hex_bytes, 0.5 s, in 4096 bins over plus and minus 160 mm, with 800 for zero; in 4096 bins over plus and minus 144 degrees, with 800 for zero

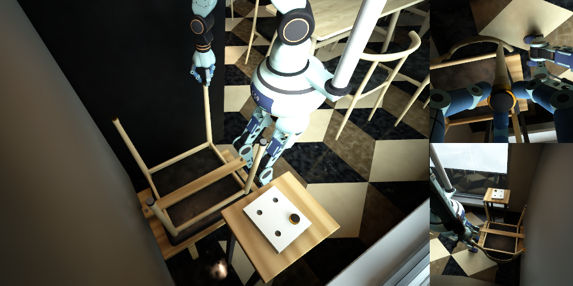R -57 636 842, -1 100 0, 98 0 -19, 26, tips 0 -21 146, 19 11 146, -18 10 146. Base. Camera 740, -2 79 61, 100 2 0

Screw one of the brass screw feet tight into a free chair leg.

7FF7FE7FD7FF8025A8C2580076C82A8A485283C75D85E83E800800800
